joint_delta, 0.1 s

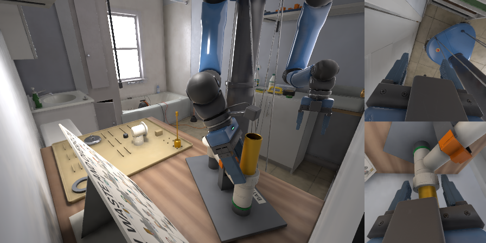R joints 12 15 89 29 -93 113, 576 -207 989, 26 45 -86, -87 50 0, 66. L joints -15 -22 130 0 -101 -25, 308 155 970, 11 -3 -99, -64 -77 -5, 70. Torso joints 816. Base. Camera 925 -355 1268, -92 0 -39, 0 100 -1

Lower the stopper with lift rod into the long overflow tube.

R524495531506465493500 L499500500500500501500 B500500500
